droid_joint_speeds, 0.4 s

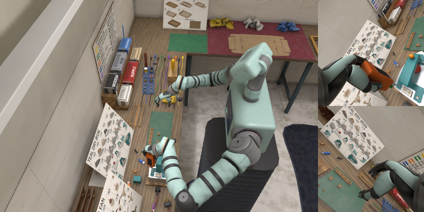R joints 15 41 -19 130 61 -111 77, 401 -231 269, 0 0 -100, 100 2 0, 52, tips 13 7 105, 20 72 105, 5 72 106. L joints 54 54 -68 119 59 -76 81, 431 121 250, 0 2 -100, -92 39 1, 36, tips 14 -13 104, 20 -62 105, 6 -61 104. Torso joints 400. Base. Camera 283 880 1487, 9 -67 -74, -99 -12 -1

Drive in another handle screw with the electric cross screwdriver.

[0.00, 0.00, 0.00, 0.00, 0.00, 0.00, 0.00, 0.36, 0.000, 0.000, 0.000, 0.000, 0.000, 0.000, 0.000, 0.000, 0.000, -0.01, 0.00, 0.00, 0.00, 0.00, 0.00, 0.00, 0.74, 0.000, 0.000, 0.000, 0.000, 0.000, 0.000, 0.000, 0.000, 0.000, 0.000, 0.000, 0.000, 0.000]
